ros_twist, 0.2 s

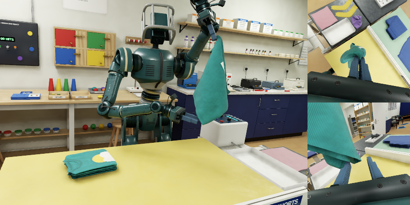R 521 46 1049, 69 71 -14, 72 -69 0, 43. L 491 107 1442, 34 33 -88, 70 -71 0, 4. Base. Camera 1394 -549 1368, -90 37 -23, 37 93 8

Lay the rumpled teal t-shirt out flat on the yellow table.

right_twist: {linear: {x: 0.024, y: 0.049, z: 0.001}, angular: {x: 0.00, y: 0.00, z: 0.00}}
right_gripper: {position: 0.043}
left_twist: {linear: {x: 0.000, y: 0.000, z: 0.000}, angular: {x: 0.00, y: 0.00, z: 0.00}}
left_gripper: {position: 0.003}
cmd_vel: {linear: {x: 0.000, y: 0.000}, angular: {z: 0.00}}
